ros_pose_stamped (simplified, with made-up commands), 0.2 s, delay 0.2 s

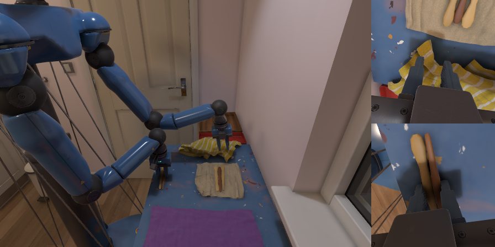R 312 77 834, 0 0 -100, 100 6 0, 25. L 613 205 907, 13 0 -99, -99 3 -13, 30. Base. Camera 494 -612 1504, -7 87 -48, 100 6 -5
right_pose: {position: {x: 0.3121, y: 0.0769, z: 0.8342}, orientation: {x: 0.685, y: 0.729, z: 0.000, w: 0.000}}
right_gripper: {position: 0.0254}
left_pose: {position: {x: 0.6133, y: 0.2049, z: 0.9074}, orientation: {x: -0.694, y: 0.717, z: -0.048, w: 0.047}}
left_gripper: {position: 0.0297}
base: {forward: 0.0000, left: 0.0000, turn_left: 0.000}

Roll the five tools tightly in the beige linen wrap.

right_pose: {position: {x: 0.3127, y: 0.0768, z: 0.8451}, orientation: {x: 0.688, y: 0.726, z: 0.003, w: 0.003}}
right_gripper: {position: 0.0227}
left_pose: {position: {x: 0.6136, y: 0.2232, z: 0.9132}, orientation: {x: -0.694, y: 0.717, z: -0.048, w: 0.047}}
base: {forward: 0.0001, left: 0.0000, turn_left: 0.000}
